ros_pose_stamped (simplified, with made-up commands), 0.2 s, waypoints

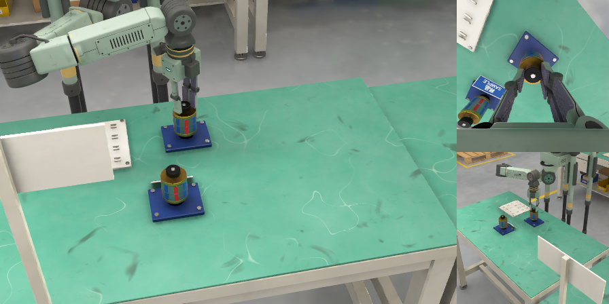R 510 156 118, 0 0 -100, -58 81 0, 30. Base. Camera 1780 -7 1088, -73 16 -67, 22 98 0
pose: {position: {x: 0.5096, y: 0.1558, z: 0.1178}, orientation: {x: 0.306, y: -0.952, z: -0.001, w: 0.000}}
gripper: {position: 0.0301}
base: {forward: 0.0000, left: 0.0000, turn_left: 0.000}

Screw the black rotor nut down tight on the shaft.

pose: {position: {x: 0.5088, y: 0.1559, z: 0.1177}, orientation: {x: 0.293, y: -0.956, z: -0.001, w: 0.000}}
gripper: {position: 0.0201}
base: {forward: -0.0002, left: 0.0000, turn_left: 0.000}
